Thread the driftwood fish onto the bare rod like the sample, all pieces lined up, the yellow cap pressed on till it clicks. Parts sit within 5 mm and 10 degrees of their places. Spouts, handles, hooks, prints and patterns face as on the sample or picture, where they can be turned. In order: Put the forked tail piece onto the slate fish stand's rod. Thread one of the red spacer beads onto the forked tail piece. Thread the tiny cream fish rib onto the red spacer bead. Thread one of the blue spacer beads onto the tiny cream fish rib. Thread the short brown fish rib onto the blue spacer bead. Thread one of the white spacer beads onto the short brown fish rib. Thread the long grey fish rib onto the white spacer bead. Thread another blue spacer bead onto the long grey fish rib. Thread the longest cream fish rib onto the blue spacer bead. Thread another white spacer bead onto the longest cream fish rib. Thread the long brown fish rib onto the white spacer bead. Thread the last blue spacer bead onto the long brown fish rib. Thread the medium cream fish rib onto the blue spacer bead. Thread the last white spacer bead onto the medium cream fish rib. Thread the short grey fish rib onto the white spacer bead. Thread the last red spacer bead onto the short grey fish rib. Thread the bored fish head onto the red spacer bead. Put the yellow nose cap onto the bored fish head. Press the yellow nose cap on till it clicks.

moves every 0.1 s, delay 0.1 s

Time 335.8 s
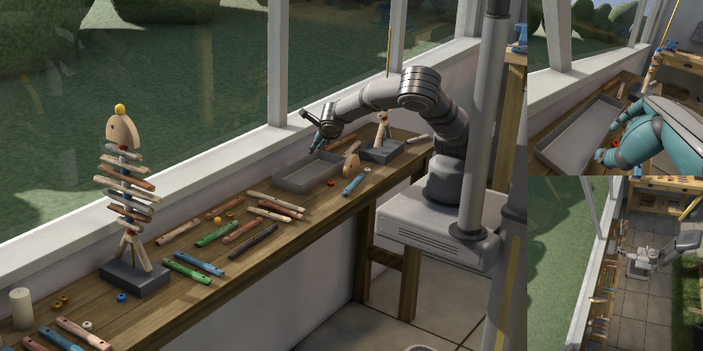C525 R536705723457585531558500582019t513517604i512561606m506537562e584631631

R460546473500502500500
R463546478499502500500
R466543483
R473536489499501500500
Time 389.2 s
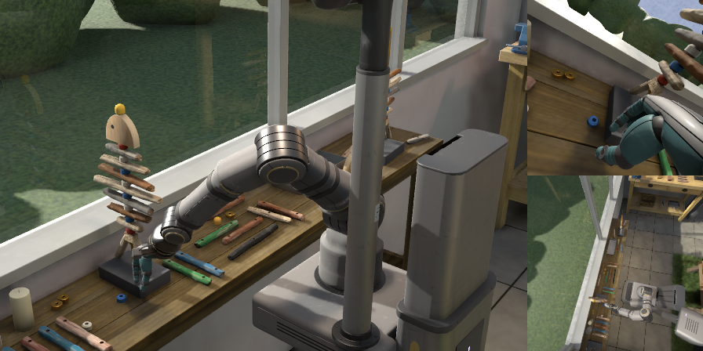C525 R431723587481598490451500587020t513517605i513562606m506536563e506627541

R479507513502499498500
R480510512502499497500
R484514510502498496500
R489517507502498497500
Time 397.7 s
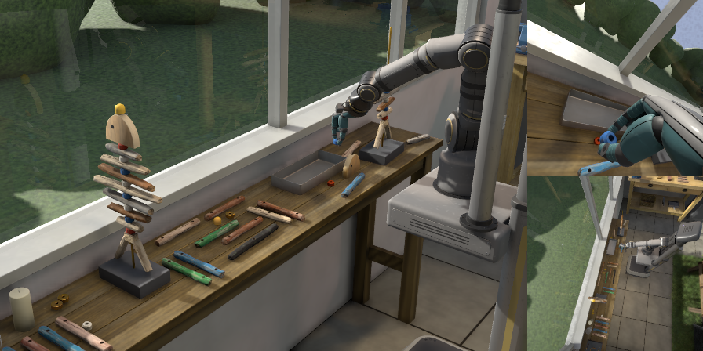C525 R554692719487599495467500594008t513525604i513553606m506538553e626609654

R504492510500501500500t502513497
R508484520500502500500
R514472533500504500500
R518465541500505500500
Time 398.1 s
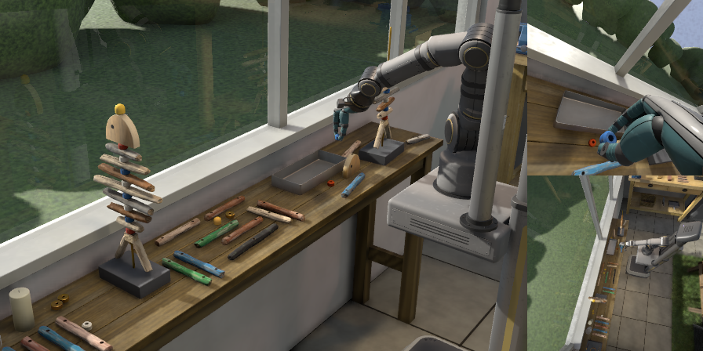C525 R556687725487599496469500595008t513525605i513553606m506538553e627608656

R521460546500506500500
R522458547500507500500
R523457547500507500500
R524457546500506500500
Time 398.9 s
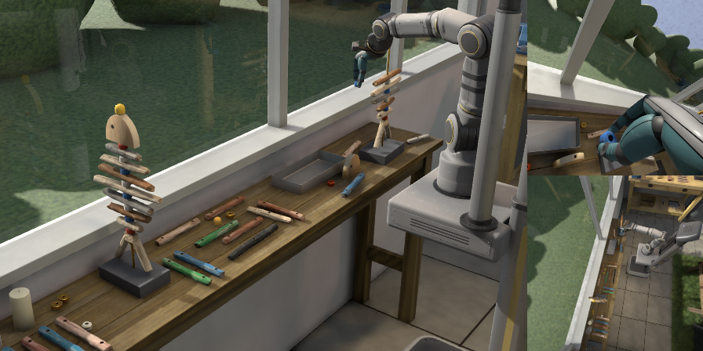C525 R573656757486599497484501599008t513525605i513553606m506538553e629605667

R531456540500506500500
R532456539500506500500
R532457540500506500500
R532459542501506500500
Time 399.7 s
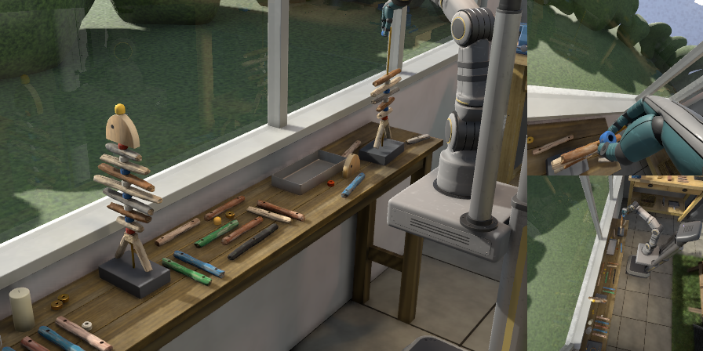C525 R595629785486599499497501600008t513525605i513553606m506538553e630604687

R517490542501502500500
R511495532
R505498519
hold
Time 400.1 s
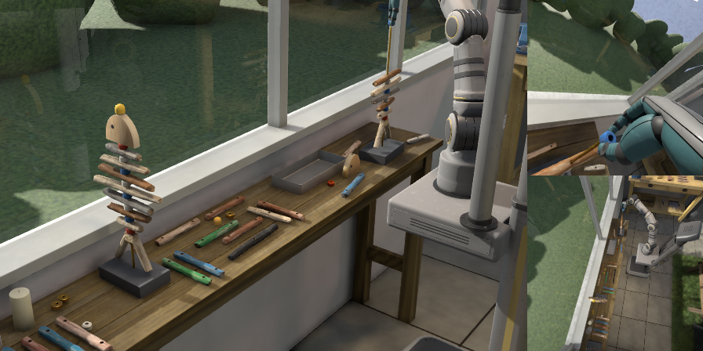C525 R601626800486599499499501600008t513525605i513553606m506538553e630609704

hold
hold
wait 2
R499502501
R499504501
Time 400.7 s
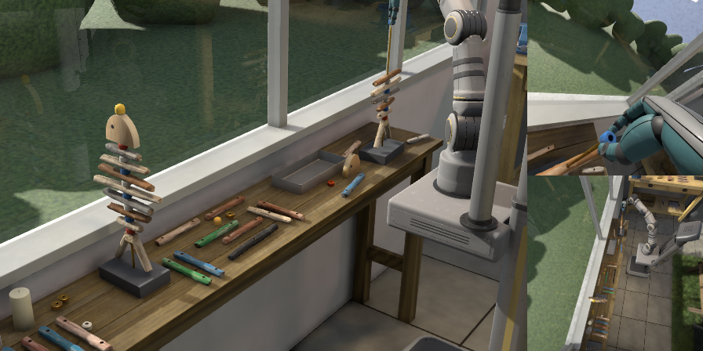C525 R601626800486599500500500600008t513525605i513553606m506538553e630609704

R499505501
R499505500
R500505500
R500505501
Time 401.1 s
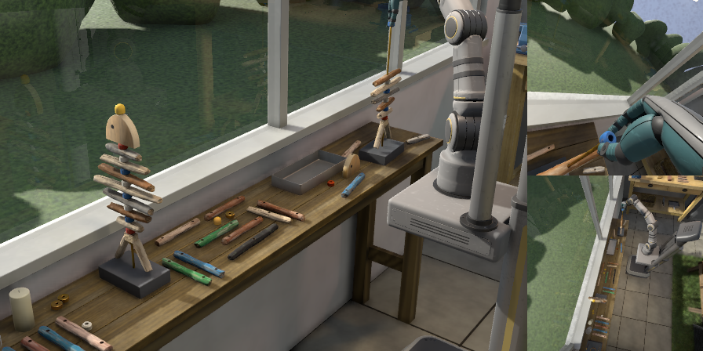C525 R601628800486599500500500600008t513525605i513553606m506538553e630609704

R500505501
R500505501
hold
R500502500
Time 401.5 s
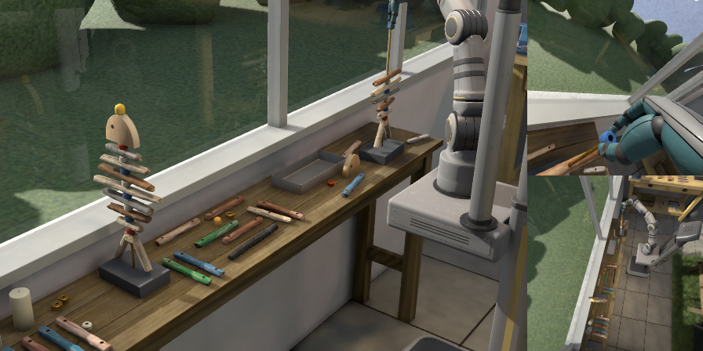C525 R601629801486599500500500600008t513524605i513553605m506538553e631609703

hold
hold
hold
R500508501500500502500
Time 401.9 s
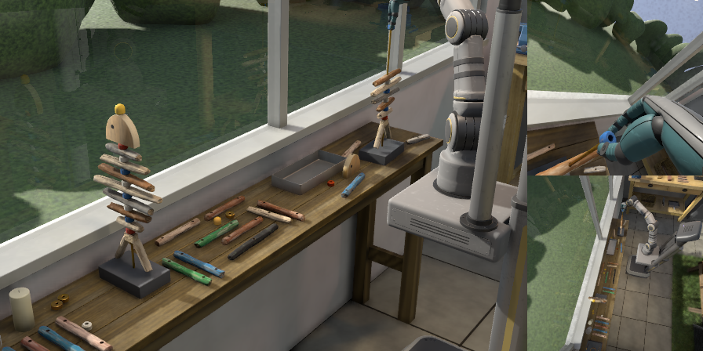C525 R601630800486599500500500600008t513524605i513553605m506538553e631608703

R500516501500500505500
R502526501500500511500
R502531500500500515500t500513496
R503533500500500517500
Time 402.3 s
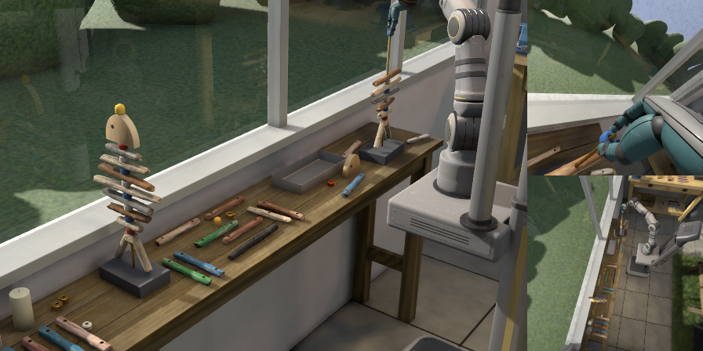C525 R601637801475597500499500600008t513524605i513552605m506538553e632607699

R503533500500500516500
R502537501500500511500
R501542501
R500545501
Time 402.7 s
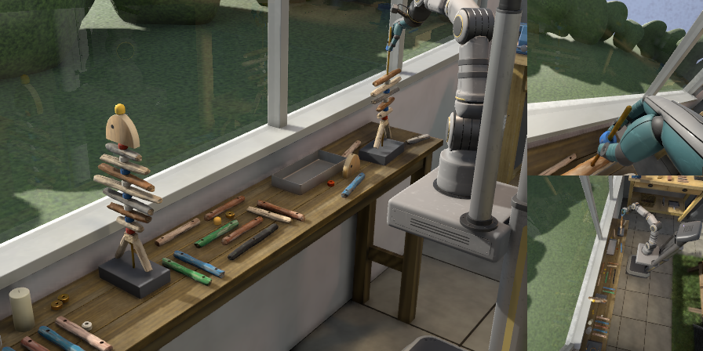C525 R601648800462592500499500600008t513524605i513552605m506538553e633606697

R500544500
R500537501e505502506
R500528500
R500515501
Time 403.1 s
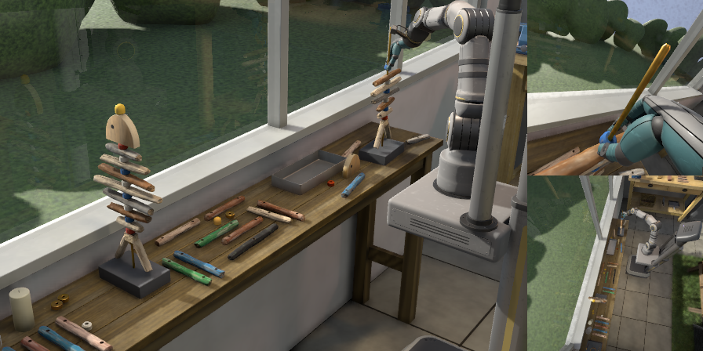C525 R601664800461592500499500600008t513524605i513552605m506538553e635607699

R500506500
hold
hold
hold
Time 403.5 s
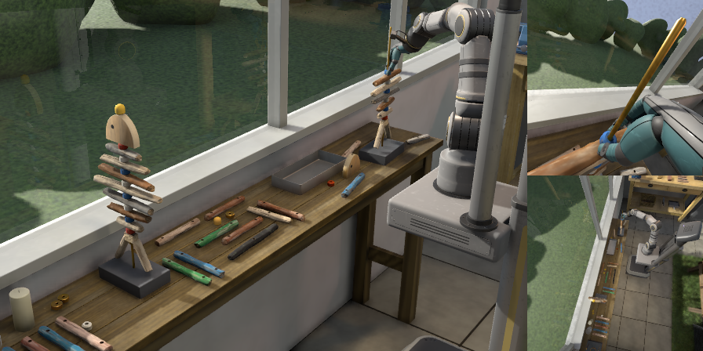C525 R601666800461592500499500600008t513524605i513552605m506538553e635607699

R500501501t500507498i501494498
Rt500499500i500499500
Ri500501500
R500501501t500499500i500502500
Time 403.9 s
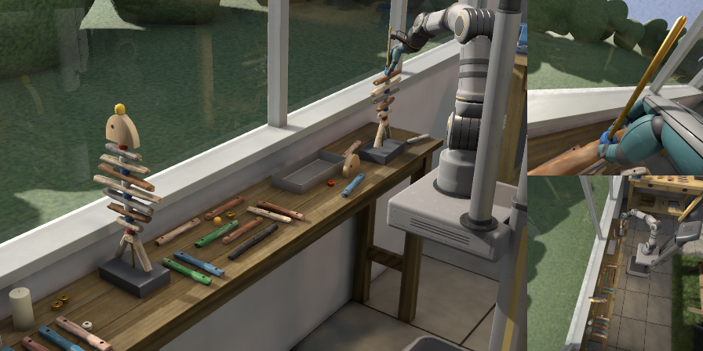C525 R601666800461592500499500600010t513523605i513553606m506538553e635607699

Rt500499500i500502500
R501499500t500498500i500503500
R508491500t500494500i500507500m500499504
R516481500t500495500i500506500m500500505
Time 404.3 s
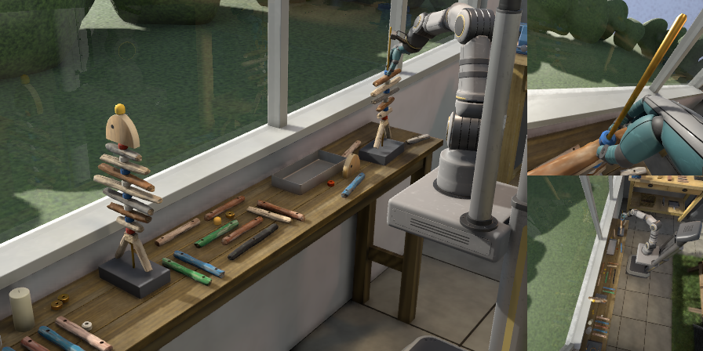C525 R601666801461592500499500600014t513521605i513556606m506538553e635607699

R527467498500501501500t500497500m500500505
R532458495m499500505
R525455488500502501500m499499504
R510457480499503500500m500499503
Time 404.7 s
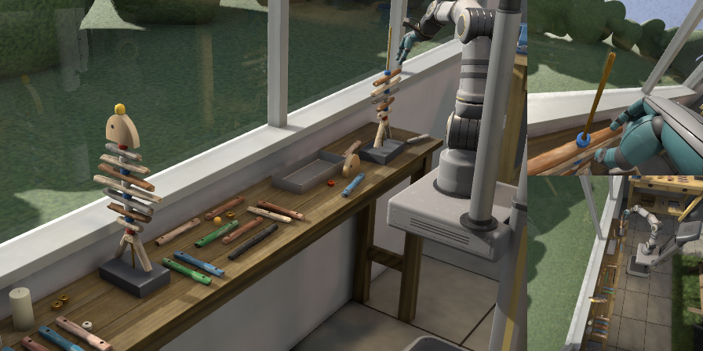C525 R611654799461592501500500600020t512517605i513561606m505537560e636606696

R488466470499504501500t500501500m500500502
R469475464500505501500
R455488461500505501500
R448498463500505501500
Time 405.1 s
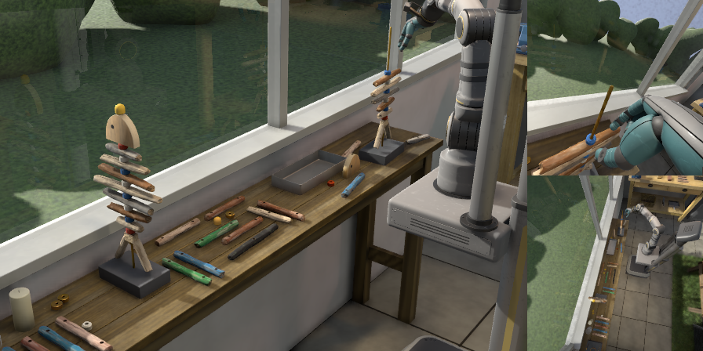C525 R606643789460591503506500600019t513518605i513562606m505537562e632604685

R445508466500506502500
R444516469500506502500e485503474
R445522472500506502500
R446527475499506502500
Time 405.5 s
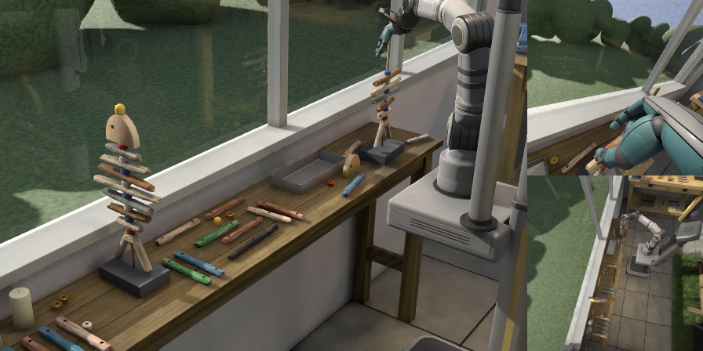C525 R586646777458591506513499599019t513518605i513562606m505537562e627604673

R447531477499506502500
R447534479500506502500
R448536480500506502500e481503500
R449537482500506502500e474506500
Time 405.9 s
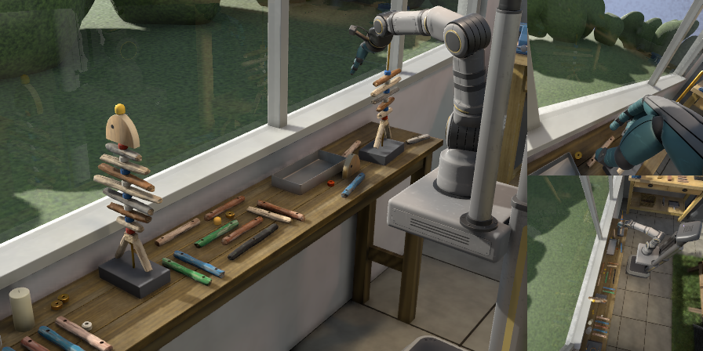C525 R567657768457590509520500598019t513518605i513562606m505537562e622605670

R450539483500506502500
R450541483500505502500
R450543483500505502500
R451544483500505501500
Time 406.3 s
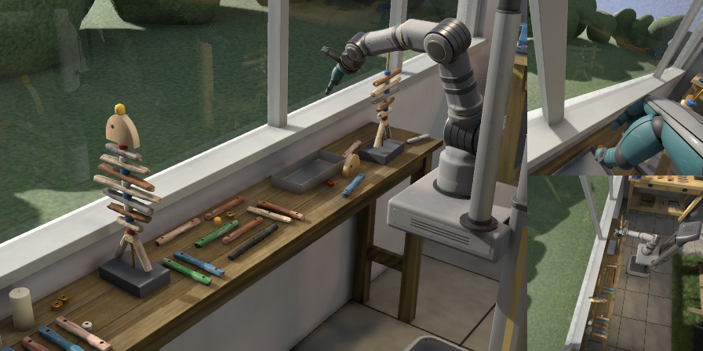C525 R549671763456589513528500596019t513518605i513562606m505537562e610608669

R453545481500506501500
R454544479500506502500
R456544476500506502500
R458543473501506502500
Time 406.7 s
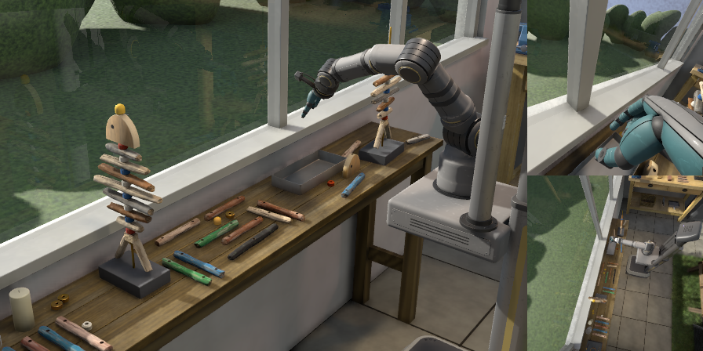C525 R530688755455588517536500593019t513518605i513562606m505537562e589623663

R461542469501505502500
R463541464501505502500
R467538459500505502500
R472537454500506501500e490535477
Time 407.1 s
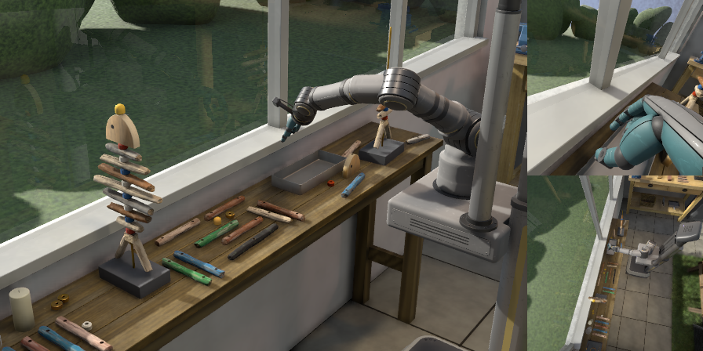C525 R518702744455587521541500591019t513518605i513562606m505537562e582634657

R479533449500506501500
R485529445501506502500
R491525442501506502500
R496522439501506502500
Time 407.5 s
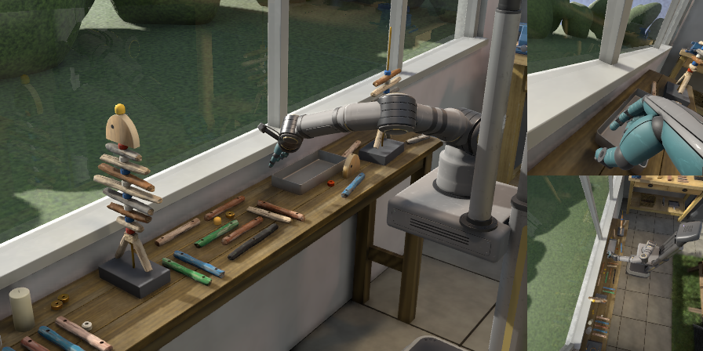C525 R510713726455586525548500588019t513518605i513562606m505537562e580646648

R499522439500505501500
R500523439500504501500
R501525444500503500500e510515483
R501526451500503500500e507511489
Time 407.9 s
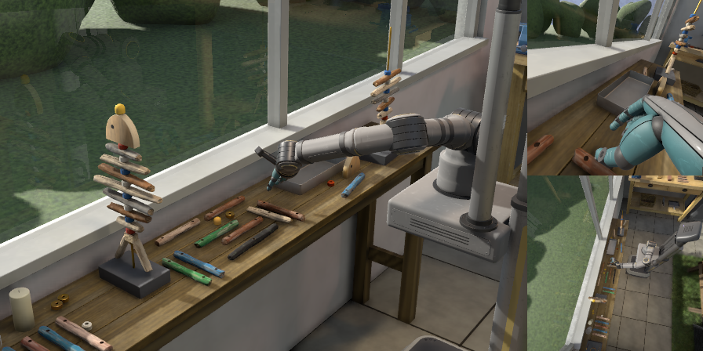C525 R509723701455585529554500584019t513518605i513562606m505537562e585656635

R501523464e504508494
R501520476
R501513488
R500506495
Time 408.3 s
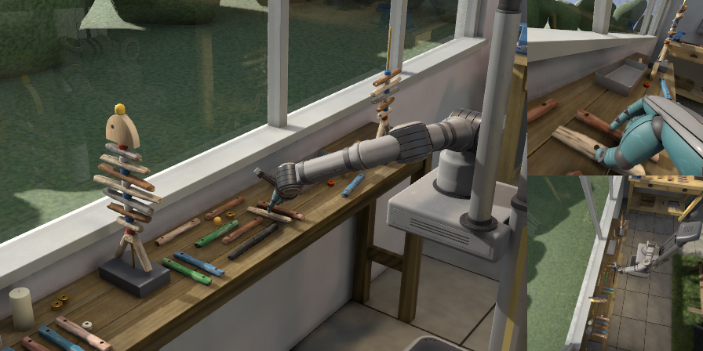C525 R510730691456585529555500583019t513518605i513562606m505537562e586660634

hold
hold
hold
R496507504
R492514507
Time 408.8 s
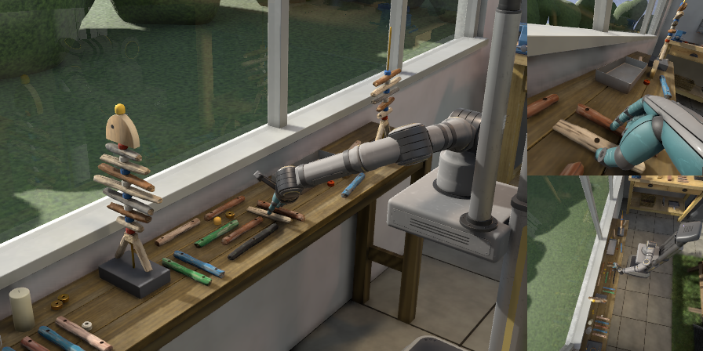C525 R509731690456585529555500583019t513518605i513562606m505537562e586660634

R492516507
R494512506
R497506503
hold
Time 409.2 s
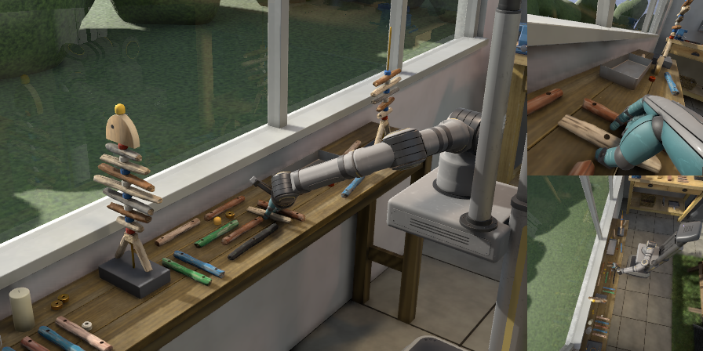C525 R507736692456585529555500583019t513518605i513562606m505537562e583664636

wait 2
Rt500506500i500494500
hold
Rt500506500i500493500
Rt500505500i500493500
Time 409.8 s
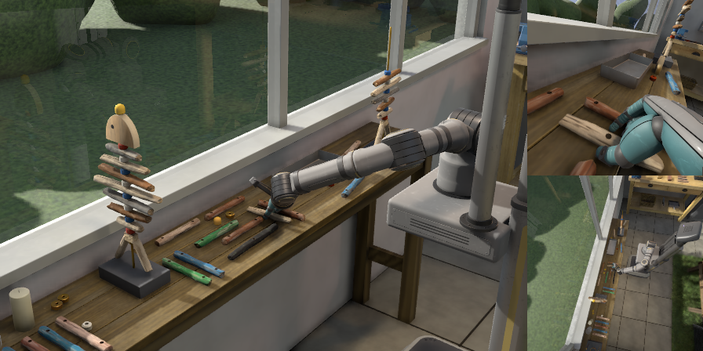C525 R507736692456585529555500583013t513521605i513558606m505537562e583664636

Rt500503500i500495500
Rt500505498i500495498
Rt500509497i501491497m500500498
Rt500508498i501493498m500500497
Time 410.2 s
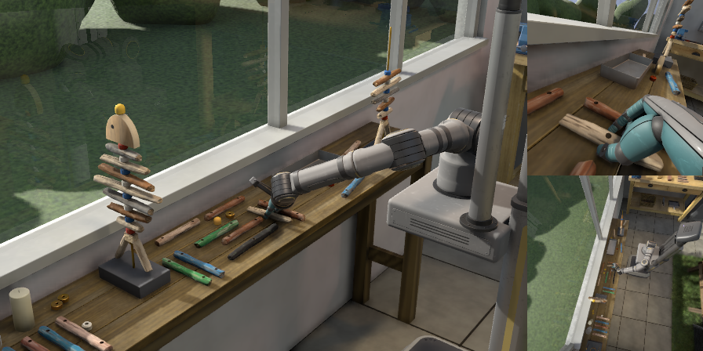C525 R507736693456585529555500583010t513523605i513554606m505537562e583664636

R500493501t500506499i501495499
R500481501m500500497
R502465504500498500500i501494498
R505450509500496500500m500500497
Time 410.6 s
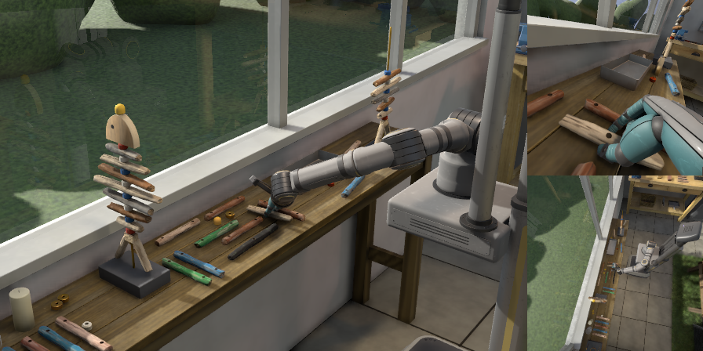C525 R507732693456585529555500583010t513523605i513554606m505537558e584661636

R509441516500492500500
R512438522500488500500e522449499
R515439527500483500500
R517440530500480500500
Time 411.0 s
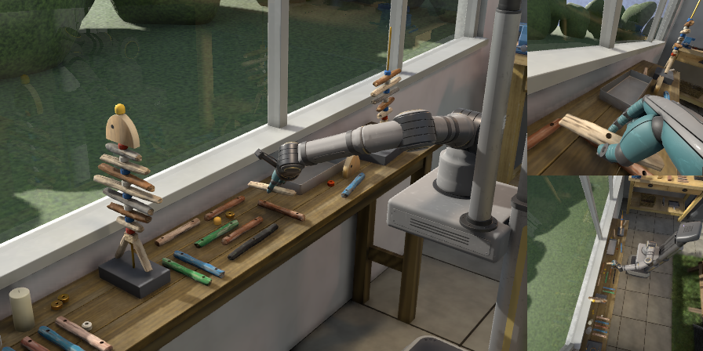C525 R509715697453585525548500588010t513523605i513554605m505537556e589649634

R518441532500479500500
R517442533500479500500t501507498m500500499
R516443535500479500500t501506498
R515444536501479500500
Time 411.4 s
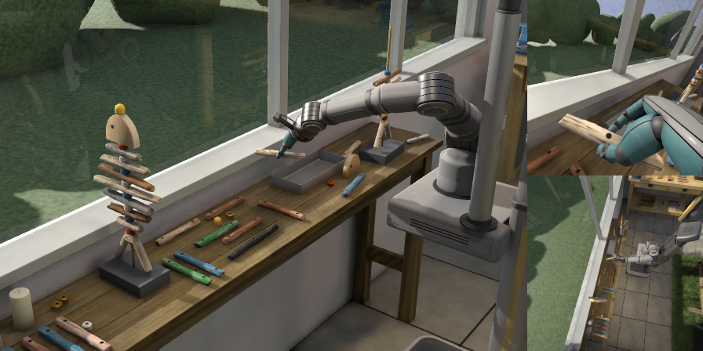C525 R515693707449585512524501597010t513523605i513554605m505537556e600629639

R515446536501480500500e535454548
R514449535500481500500e536460552
R511457531500484500500e532469550
R508467526500487500500e525480540
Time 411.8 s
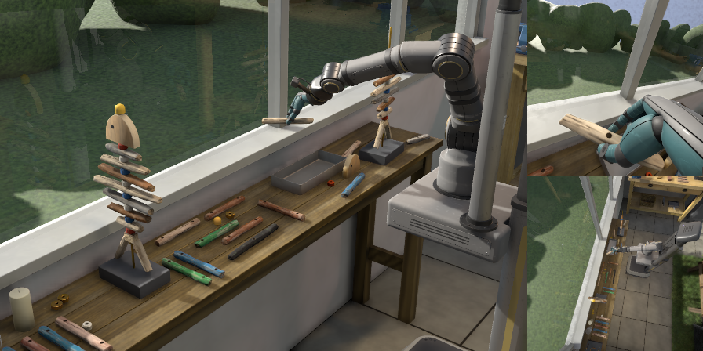C525 R520673719447585499499500600010t513523604i513554605m505537555e612612655

R505479517500491500500t501508498i501493498
R503489509t500506499i500495499
hold
hold
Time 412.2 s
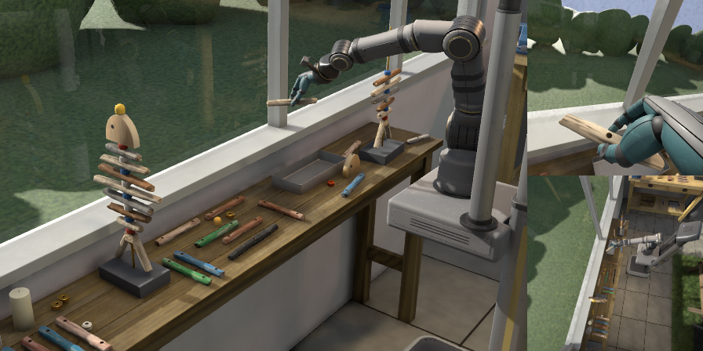C525 R523664726448585492486500599010t513524604i513554605m505537555e620606667

Rt500505499
hold
B499496500
B498486500
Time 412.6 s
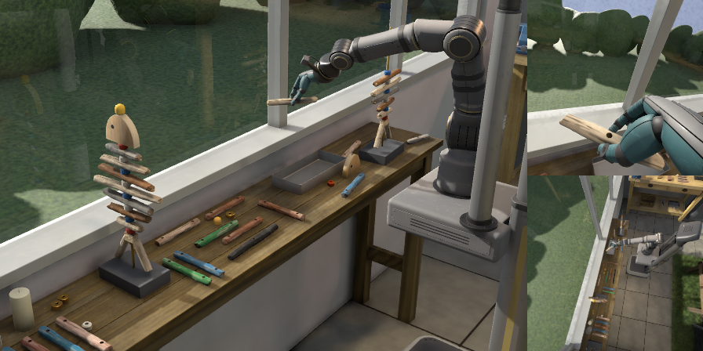C525 R523664725448585492486500599010t513524604i512555606m505537555e620606667

B495472500
B492458501
B491448501
B490442500
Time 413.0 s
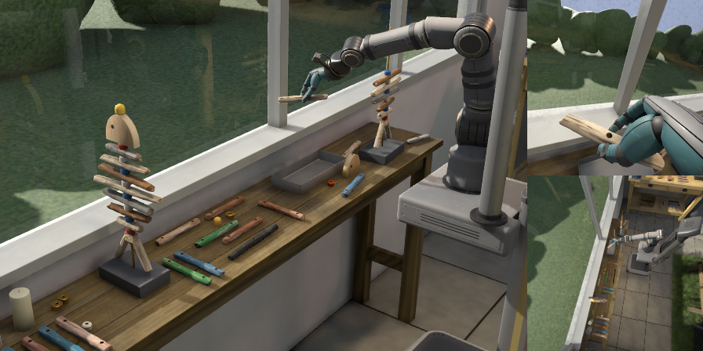C525 R533664734448585492486500599010t513524604i512555606m505537555e628606674

B490441500
B490445501
B492454501
B494466500
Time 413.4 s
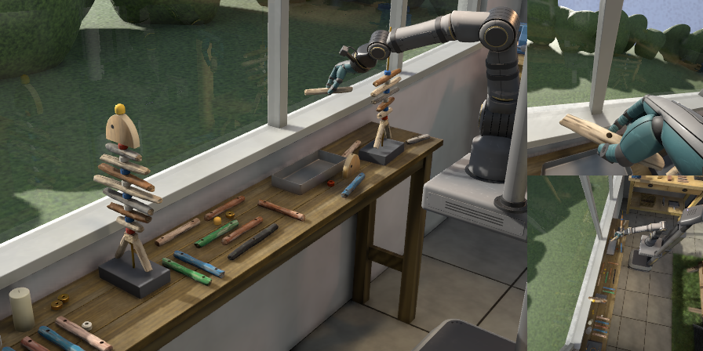C525 R552664750448585492485500599010t513524604i512555606m505537555e647606689

B496480500
hold
hold
hold
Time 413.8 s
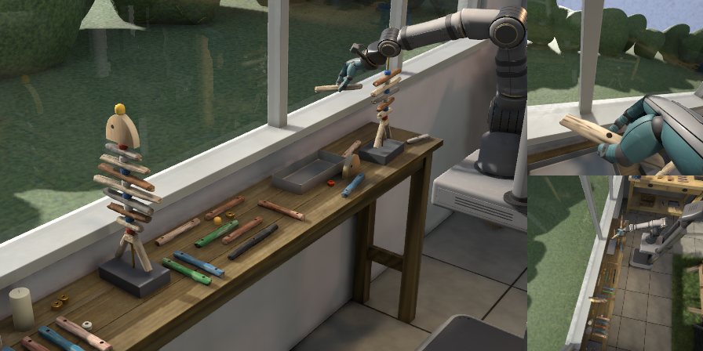C525 R557664754448585492485500599010t513524604i512555606m505537555e654606696

hold
hold
R503489508500496500500
R505478516500492500500
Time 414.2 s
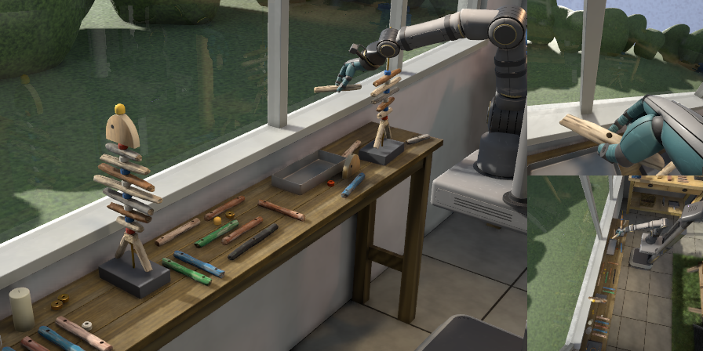C525 R557664754448585492485500599010t513524604i512555606m505537555e654606695

R511465528500486500500
R516458535499482500500
R521453539499479500500
R525451540500478500500
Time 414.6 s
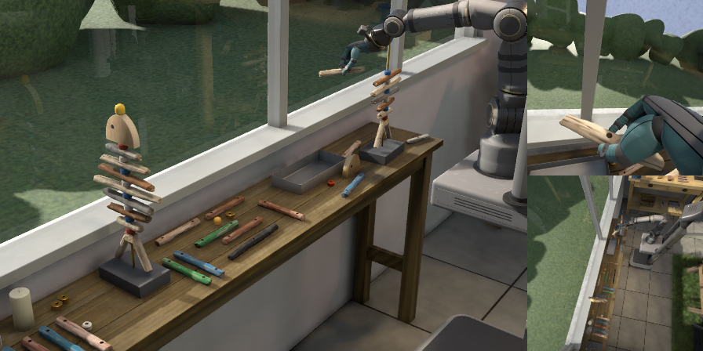C525 R561652763450585483468501595010t513524604i512555606m505537555e660604704

R529451540501477501500
R533453539501477501500i501493498
R537458539500477501500t500507499i501492498
R541463540500477500500t500508498i501491497m500501499
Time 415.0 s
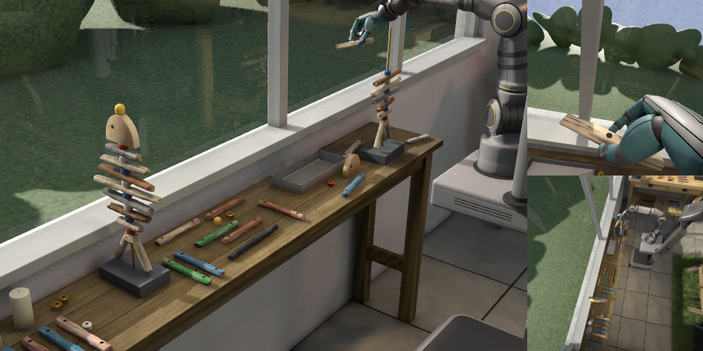C525 R572634776456585470444500583010t513524604i513554605m505537555e662604711

R544471542500478500500t501510497i502490497m500501498
R547479543500479500500t501511497i502489497e507513552
R546490541500482500500t501512497i502488497
R544498538500487500500
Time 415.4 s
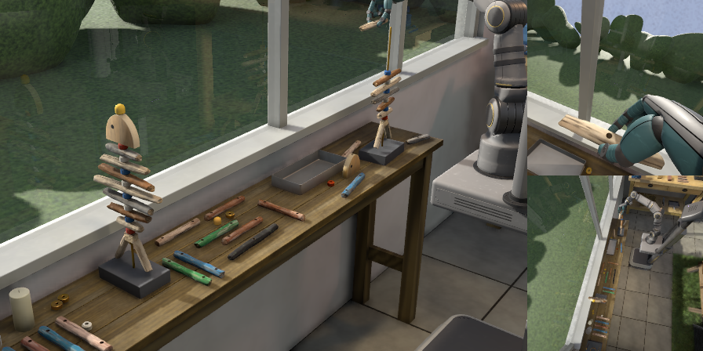C525 R590624792467585459422500563009t512524604i513554605m505538553e664608731

R535504530500492500500t501510497i501490497
R526506521t501506498i501494498
R514505512t501505499i501495499
R506502505m500500501
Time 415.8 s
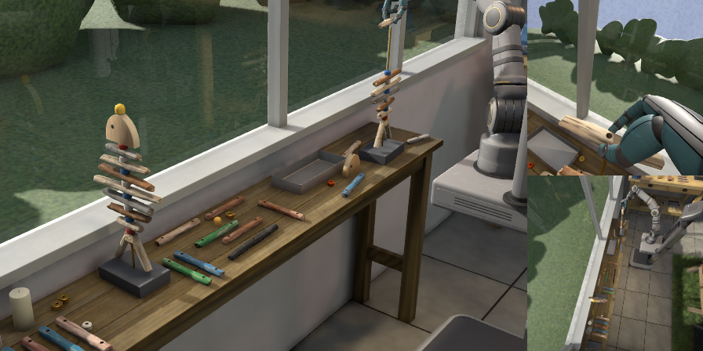C525 R601626801470585456418500557010t513523604i513554605m505538553e666612739

hold
Rm500499502
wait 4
R499500500
hold
hold
R499502500
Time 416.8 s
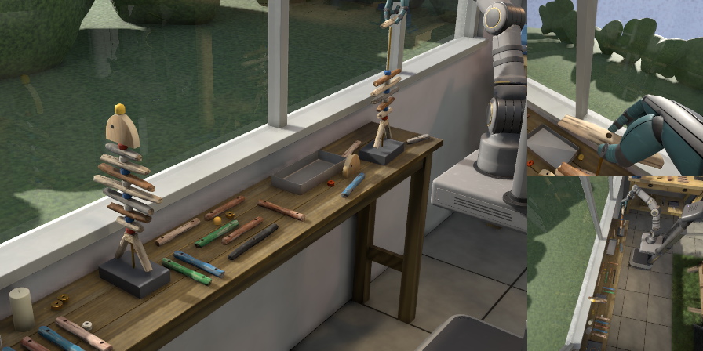C525 R601626801470585456418500557010t513523604i513554606m505537555e666612739

R499504500
R499505500
R500505500
R500505500
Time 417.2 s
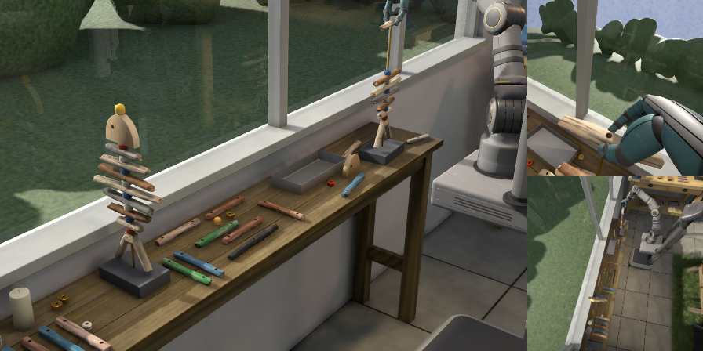C525 R601628801470585456418500557010t513523604i513554606m505537555e667612739

R500505500
R500505500
R500505501
hold
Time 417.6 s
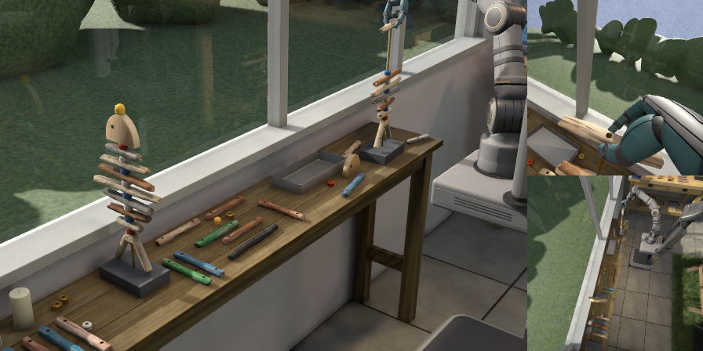C525 R601629801470585456418500557010t513523604i513554606m505537555e667611738

hold
hold
hold
R500508500
R500518500
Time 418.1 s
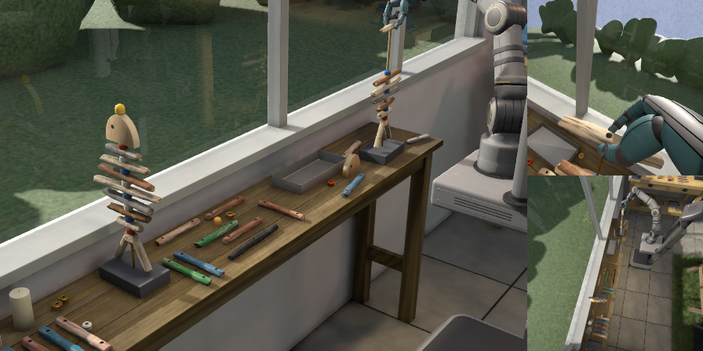C525 R601631801470585456418500557010t513523604i513554606m505537555e667611738

R500531500
R499541500
R500548500
R500551500
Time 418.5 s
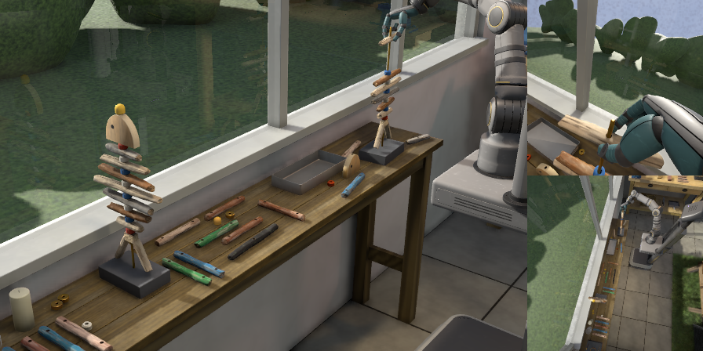C525 R601644801470585456418500557010t513523604i513554606m505537555e668610736

R500547500t502507499i501493498
R500541501t502508498i501492497m500501499
R500531501t502509498i501491497
R500523500t501505499i500495499
